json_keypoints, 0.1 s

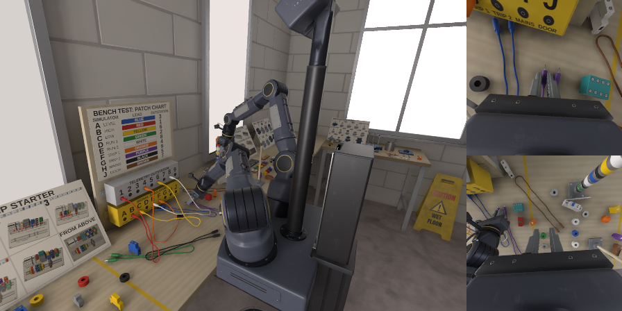R 523 -401 253, 26 0 -97, -1 -100 0, 20. L 591 -184 18, 57 12 -81, 20 -98 0, 11. Base. Camera -167 678 679, 47 -82 -32, -86 -51 4
{"right": {"points": [491.7, -400.6, 368.6, 522.7, -380.9, 252.6, 522.5, -420.9, 252.7]}, "left": {"points": [522.5, -197.8, 115.4, 594.5, -198.8, 18.2, 588.3, -168.8, 18.2]}, "base": [0.0, 0.0, 0.000]}

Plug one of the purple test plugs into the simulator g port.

{"right": {"points": [491.7, -400.5, 368.7, 522.8, -380.9, 252.8, 522.6, -420.9, 252.8]}, "left": {"points": [522.2, -198.1, 149.3, 593.2, -194.1, 52.1, 589.1, -174.3, 52.1]}, "base": [0.2, 0.0, 0.000]}
